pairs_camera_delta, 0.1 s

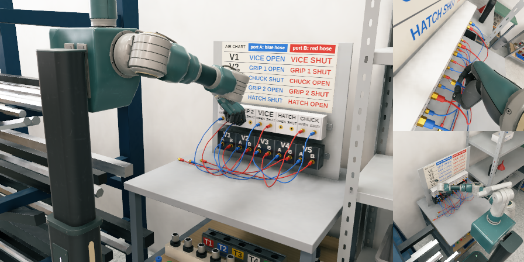R 162 -24 1560, 4 86 50, 78 29 -55, 1, tips 18 35 106, 18 56 108, 7 45 62, -10 43 56, -22 42 51. Base. Camera 562, 0 -97 -26

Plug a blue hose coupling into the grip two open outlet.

position x=+9 y=-3 z=+11 rotation rx=+0.4 ry=+1.0 rz=-0.4 grip=-1 thumb thumb_x=+1 thumb_y=+6 thumb_z=-2 index index_x=+1 index_y=-6 index_z=-3 middle middle_x=+0 middle_y=+0 middle_z=+0 ring ring_x=+0 ring_y=+0 ring_z=+0 little little_x=+0 little_y=+0 little_z=+0 | base forward=+0 left=+0 turn_left=+0.0
